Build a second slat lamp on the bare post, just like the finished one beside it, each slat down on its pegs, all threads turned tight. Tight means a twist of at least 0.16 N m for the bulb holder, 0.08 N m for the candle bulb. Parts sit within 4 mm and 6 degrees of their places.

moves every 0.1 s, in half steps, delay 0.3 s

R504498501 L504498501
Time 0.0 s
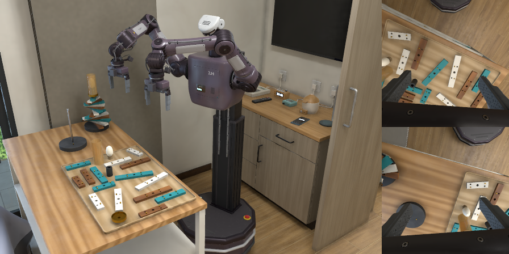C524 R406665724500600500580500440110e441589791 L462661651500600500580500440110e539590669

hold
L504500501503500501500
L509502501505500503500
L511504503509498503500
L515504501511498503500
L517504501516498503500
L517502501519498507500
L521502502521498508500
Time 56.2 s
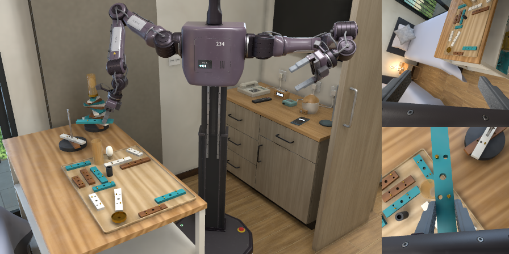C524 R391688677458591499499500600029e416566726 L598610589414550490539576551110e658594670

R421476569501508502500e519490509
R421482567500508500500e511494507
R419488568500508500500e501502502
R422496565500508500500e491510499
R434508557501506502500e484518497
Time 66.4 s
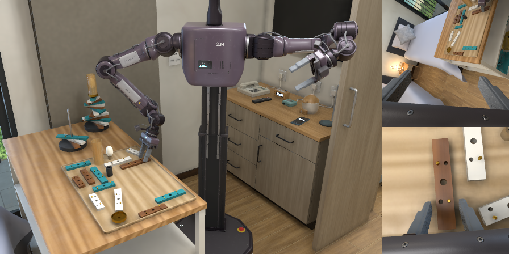C524 R438739665465591476444500583044e401622683 L598610589414550490539576551110e658594670

hold
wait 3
R500498500
hold
R501500502
hold
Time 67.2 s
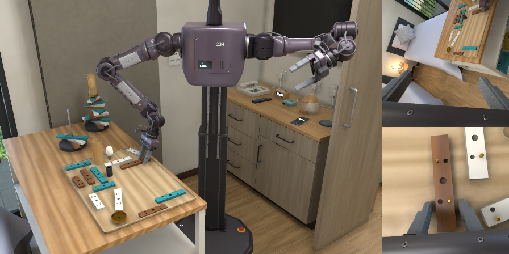C524 R438740666465591476444500583044e401623683 L598611589414550490539576551110e658594670

hold
R499500503500500500460
R499500503500500500460
R498500501500500500460
hold
R501498502498500501460
hold
R501492502
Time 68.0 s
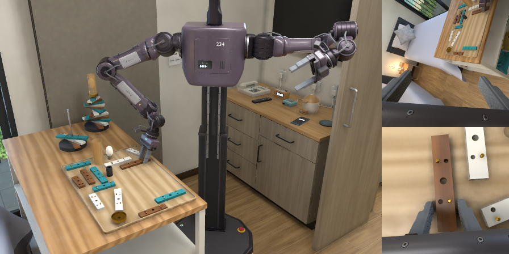C524 R438740666465591476444500583033e401623683 L598610589414550490539576551110e658594670

R499478503
R494462508
R488448516500502500500
R478442530500504500500
R461440548500504500500
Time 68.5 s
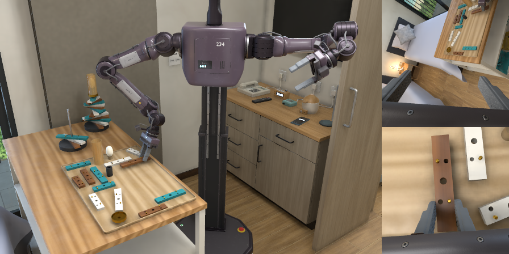C524 R438737666465591476444500583029e401622683 L598611589414550490539576551110e658594670

R447440559498506501500
R441444565498506501500
R437448566500508500500
R435450565500508500500e505408528
R434452563501508502500
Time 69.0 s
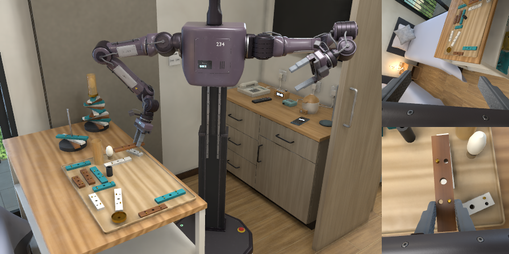C524 R429720677464591477447501585029e397606692 L598610589414550490539576551110e658594671

R431452562500508500500
R428452556500508500500
R425452555500510500500
R422452552500510500500
R421452548500508500500
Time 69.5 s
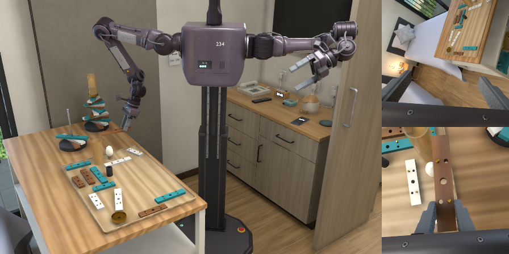C524 R410707694463591480454500589029e399580699 L598611589414550490539576552110e658594670

R420452544501508502500
R417454541501510502500
R415454537500510500500e525458498
R414454533500508500500e523466501
R412456532500508500500
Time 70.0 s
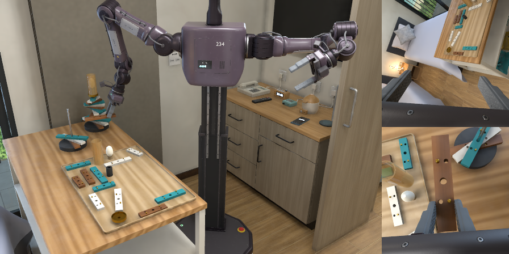C524 R388693707461591484462500593029e406560699 L598610589414550490539576551110e658594670

R408460529500508500500
R409464523501506502500
R411474518501506502500
R421488510
R438506503500504500500
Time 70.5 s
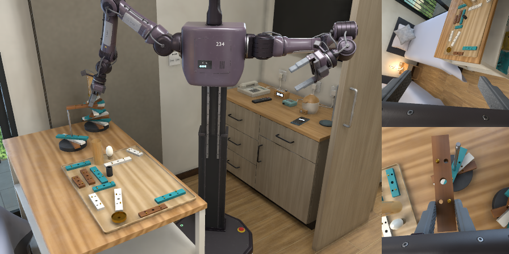C524 R363681715460591487470500595029e412551698 L598610589414551490539576551110e658594670

R460518500
R481524500
R494518502
R501508504
hold
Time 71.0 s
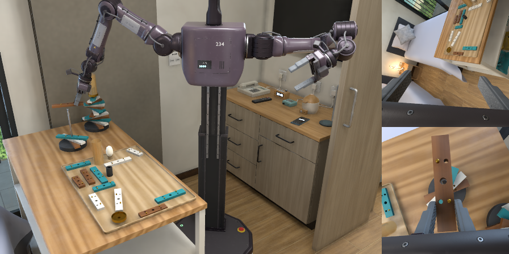C524 R346683717459591489473500596029e408557699 L597610589414551490539576551110e658594670

R503498501
hold
R501502502
R503508501
R503512501
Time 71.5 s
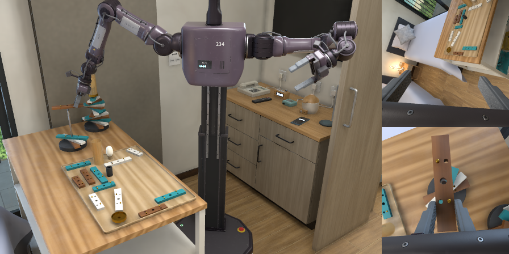C524 R346684717459591489473500596029e407558700 L597610589414551490539576551110e658594670

R501514504501502504500
R501510504502502506500
R503504501
hold
hold
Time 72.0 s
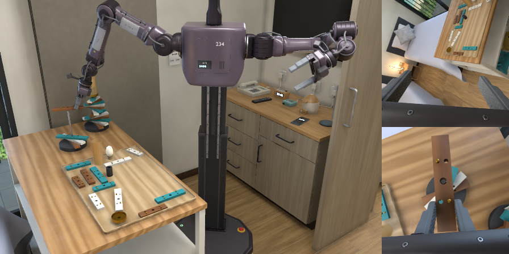C524 R346687717458590490474499597029e406560700 L597610589414551490539576551110e658594670

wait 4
R503498503
hold
hold
R504504501501500502500
R504508501504500505500
R504512501
R505516503
R503520503496500493500
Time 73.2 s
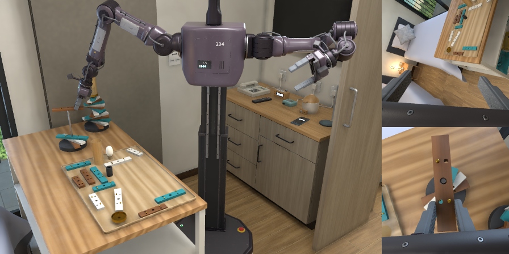C524 R346687717456589490474498596029e406560700 L597610589414551490539576551110e658594670

R503524503494500487500
R503534503
R503548503
R503564503
R503574501
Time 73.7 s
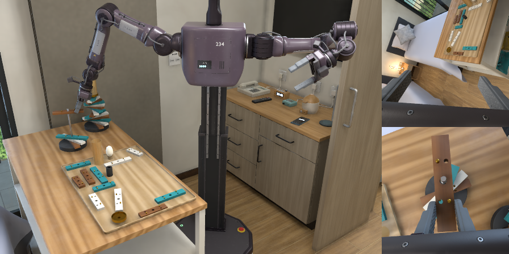C524 R346692716458590489474499597029e404564700 L597610589414551490539576551110e658594670

R503576503
R503574503500500500500
R504566501
R504552501
R503540503
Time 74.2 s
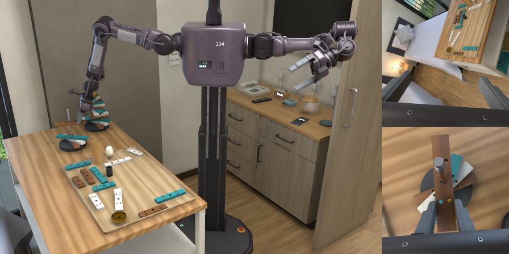C524 R346710717459591489474500597029e399580699 L597610589414551490539576551110e658594670

R503530503
R503520503
R503514503
hold
hold
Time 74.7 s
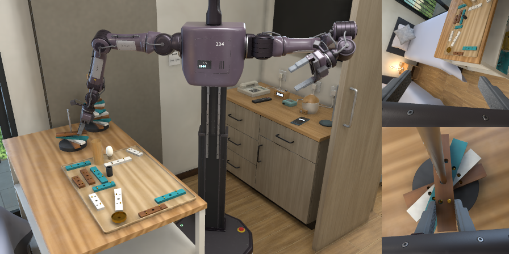C524 R346724717459590489474500596029e397595696 L597610589414551490539576551110e658594670

hold
R503500503500500500515
hold
hold
R503498501
hold
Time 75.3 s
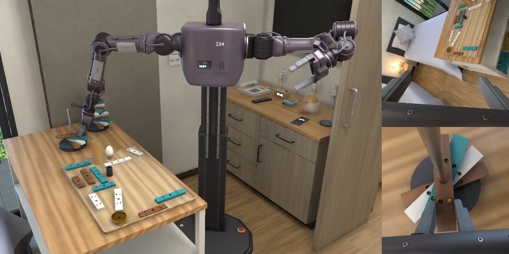C524 R346726717459590489474500596029e397597696 L597610589414551490539576551110e658594670

hold
R505492503
R512480505
R520466502500498500500
R528456495500494500500
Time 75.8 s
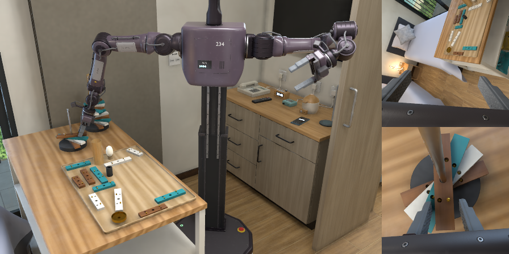C524 R346726717459591489474500596044e397597696 L597610589414551490539576551110e658594670

R533450479498490501500
R541448458498484501500
R545450437500478500500
R548454426500474500500
R550460419499472498500
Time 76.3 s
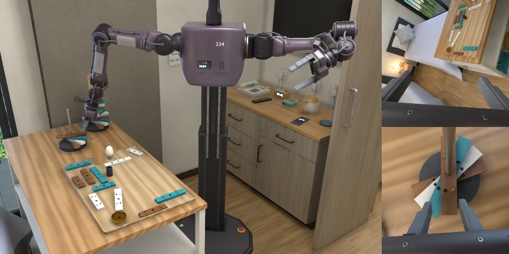C524 R352717715459590487470500595044e398585698 L597610589414551490539576551110e658594670

R551464415499470498500
R548468413500470500500
R548474412500468500500
R549480409500466500500
R549486409498466501500
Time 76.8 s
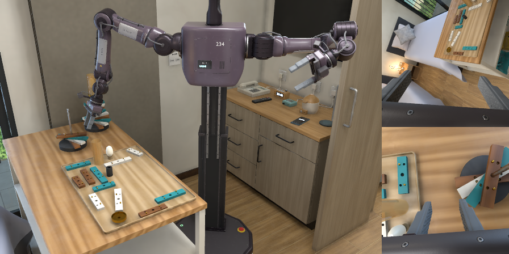C524 R365705693464591478447500585044e402568699 L597610589414551490539576551110e658594670

R549492409497466499500
R550498407499464498500
R551502408500464500500
R549506409500464500500
R549508409500464500500
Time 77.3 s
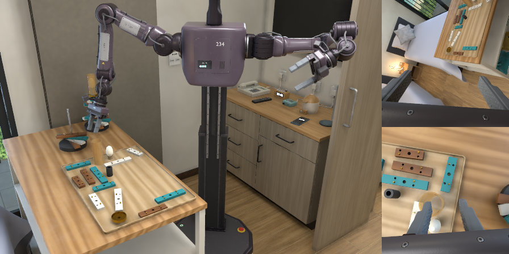C524 R379700667473590467423500563044e405562697 L598610589414551490539576551110e658594670

R551512408500466500500
R549514411500466500500
R549514411497466499500
R551516410497468499500
R550518413500470500500
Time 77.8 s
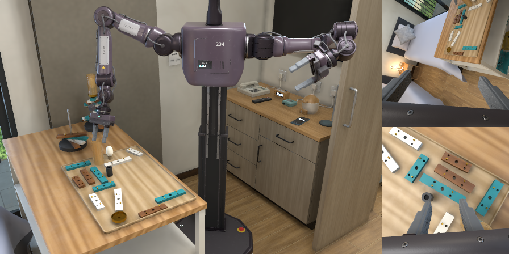C524 R393702641486591460406499533044e402568695 L598610589414551490539576551110e658594670

R550518413500470500500
R550518413500470500500
R549518415500474500500
R548520420500476500500
R543522430500480500500
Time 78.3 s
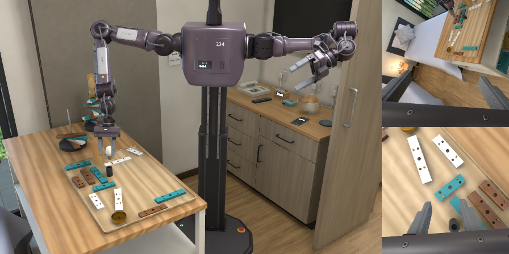C524 R407707616499591458400500502044e397585692 L598610589414551490539576551110e658594671

R536520442500486500500
R527520460500490500500
R516518478
R508514491
R504506499
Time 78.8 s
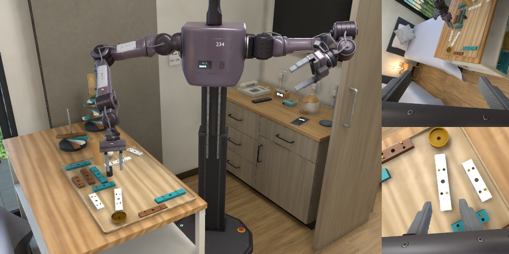C524 R419713594508591459402500481044e397611686 L598610589414551490539576551110e658594671

R501500502
hold
hold
hold
hold
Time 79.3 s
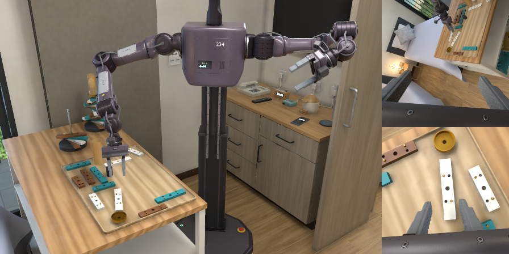C524 R422716591509591459402500479044e399616683 L598610589414551490539576551110e658594671

R496498501
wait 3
R499504503 L501502502
R499516503e499518498 L501516502e501518496
R501532502e499534498 L499534503e501536496
R501544502e501546497 L499544503e499544498
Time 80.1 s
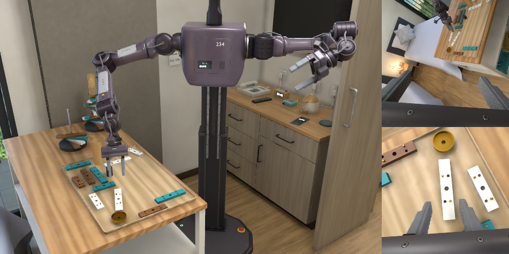C524 R421716591509591459402500479044e399616683 L598611589414551490539576551110e658594671

R501548502e501550497 L499546503e500542500
R501548502e501550497 L501548504e499544498
R501540502e500544500 L501540504e501544496
R501526502e498534501 L499526504e499540492
hold
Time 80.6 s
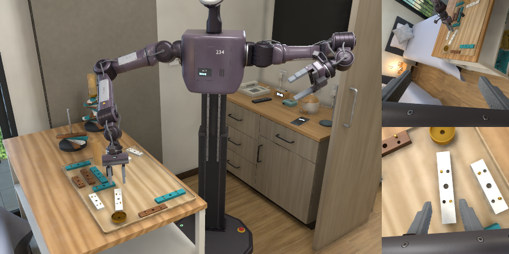C524 R421728591509591459402500479044e399626683 L598622589414551490539576551110e658603671

R499500503
hold
L501502502
hold
R501502502
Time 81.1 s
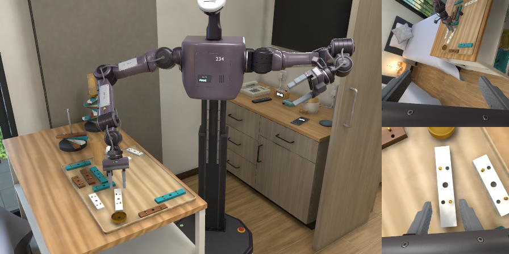C524 R421732591509591459402500479044e399632683 L598626589414550490539576551110e658610671

R499508503
R497518503498498501500
R497526503
R497526503
R499522503
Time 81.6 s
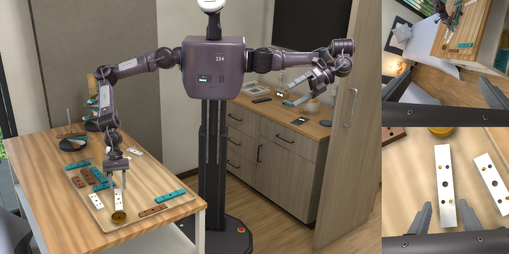C524 R421734591509591459402500479044e399633683 L598627589414550490539576551110e658610671

R501516502
R501508502
hold
hold
hold
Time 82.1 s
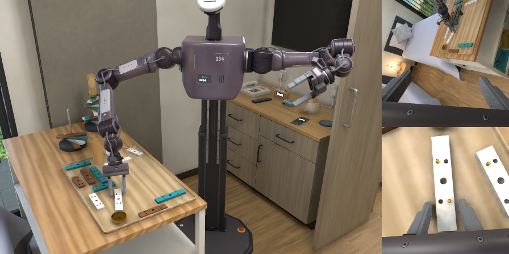C524 R420740591509590458402500478044e400636682 L598627589414551490539576551110e658610671

R499498503500500500460
R499498503500500500460
R500498500500500500460
hold
R501500502
R501500502500500500467
hold
R499490503
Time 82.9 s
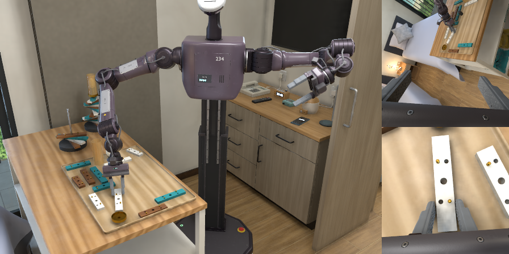C524 R420740591509591458402500478030e400637682 L598627589414551490539576551110e658610671

R499474503
R495458504500502500500
R487450512500504500500
R471444528500508500500
R451442545500512500500
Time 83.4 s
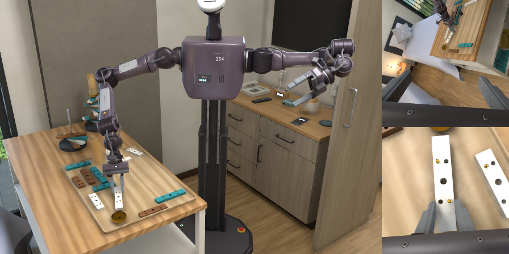C524 R420736591509591459402500479029e399635683 L598627589414551490539576551110e658610671

R438444555500514500500 L499498504
R433448561499516498500
R435452567499518498500
R436454569500520500500
R434454571500520500500
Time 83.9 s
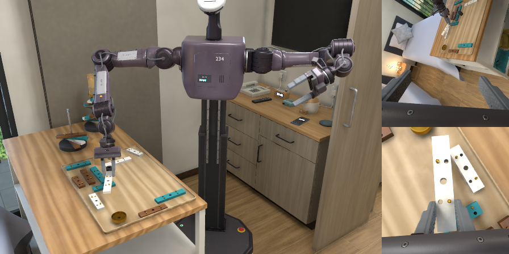C524 R408721601504591458401500489029e396615689 L598627589414550490539576551110e658610671

R437456572500520500500
R438456574498522501500
R441456578498522501500
R444456581500522500500
R448456581500522500500
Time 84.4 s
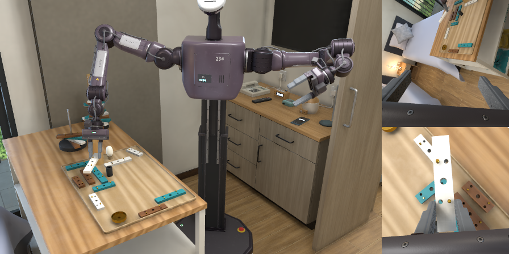C524 R390709621497591458400500508029e400588695 L598627589414550490539576551110e658610671

R449456583500524500500
R452458587500524500500
R454460588500524500500
R455460590500524500500e535470531
R458462591500522500500
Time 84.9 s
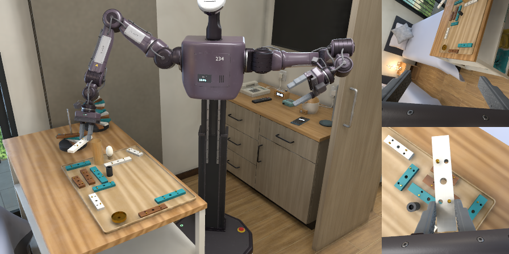C524 R375696643487590459405500531029e410571702 L598626589414551490539576551110e658610670

R460464592500522500500
R461466594502522499500
R461468594500522500500
R463474596500522500500
R464478597500522500500
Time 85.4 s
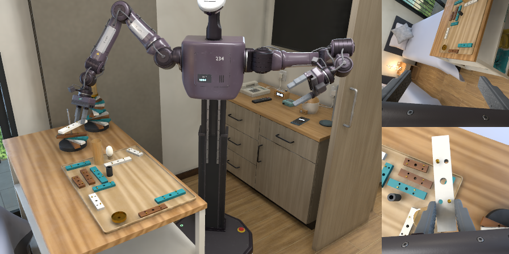C524 R363686668479590463414500551029e420562710 L598626589414551490539576551110e658610670

R464482599500520500500
R462486600501518502500
R462492600501518502500
R466498597500516500500
R471506587500514500500
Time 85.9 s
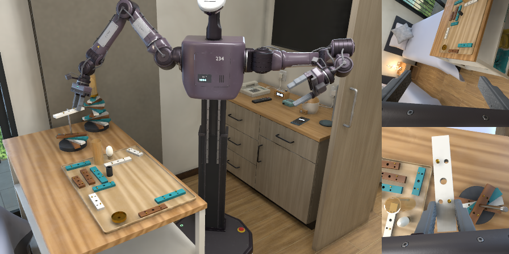C524 R353679695472590468426501567029e426560716 L598627589414551490539576551110e658610670

R477514572500512500500
R484520549
R492522528
R497516511
R499506504503502501500
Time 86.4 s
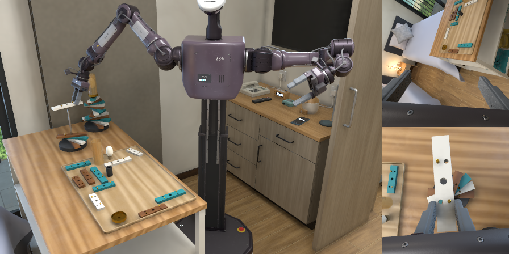C524 R345681718468590472436501577029e424566722 L597626589414551490539576551110e658610670

hold
R502498499500500500500
hold
hold
hold
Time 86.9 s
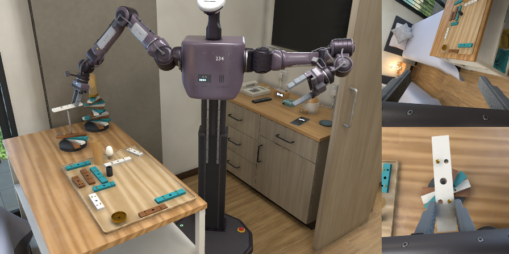C524 R344684720467591473436500577029e422569723 L597626589414551490539576551110e658610670

hold
R503500503
hold
R503498501
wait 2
R502502499500504500500
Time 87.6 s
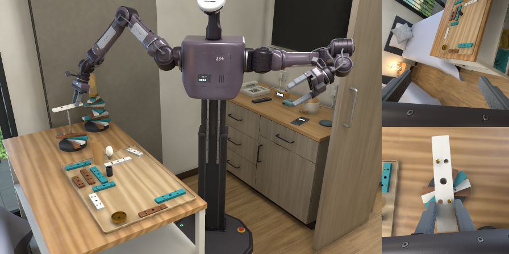C524 R344684721467591473436500577029e422569723 L597626589414551490539576551110e658610670

R502504499500506500500
R502504499
R502506499
R502510499499500503500
R501512502500500506500
hold
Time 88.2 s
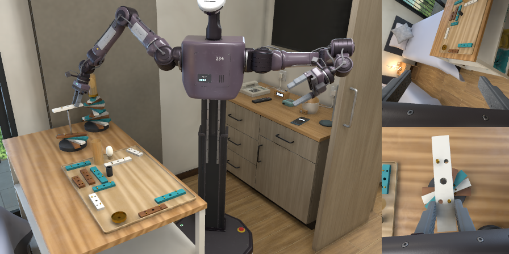C524 R344685720467591474438500579029e422569723 L597626589414551490539576551110e658610670

hold
hold
R503504501499500504500e505504509
R503508501500500506500e504506511
R504512501
